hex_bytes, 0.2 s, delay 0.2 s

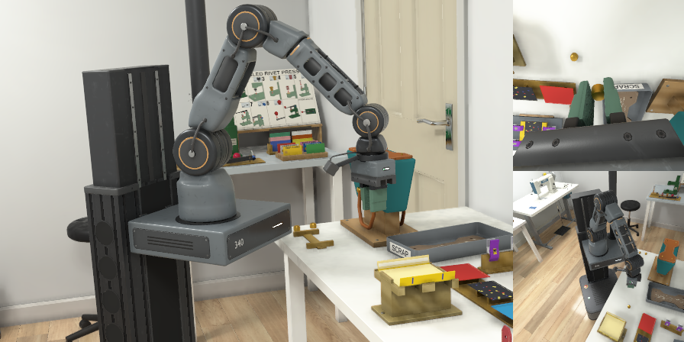R 240 381 1588, 1 100 -1, -47 1 89, 17. Base. Camera 543, -1 18 98, 100 6 0

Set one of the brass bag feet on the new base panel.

6288D06548117F9333FFF800800800
